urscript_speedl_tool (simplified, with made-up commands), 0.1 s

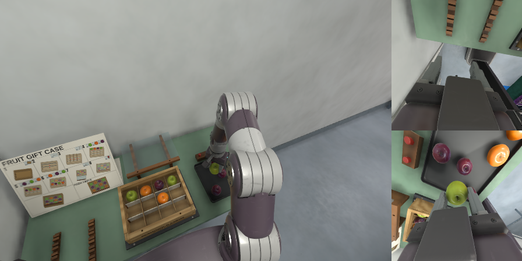R 96 756 474, 0 100 1, 89 0 -46, 51. L -493 718 33, 0 100 -1, 92 0 40, 70. Base. Camera 887, 0 72 69, 100 0 0

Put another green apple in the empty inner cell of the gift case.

right: speedl(in_tool([-0.181, -0.141, 0.002, 0.00, -0.04, 0.05]), a=5)
right: rq_move(125)
left: speedl(in_tool([0.000, 0.000, 0.000, 0.00, 0.00, 0.00]), a=5)
left: rq_move(66)
set_base([0.000, 0.000, 0.00])
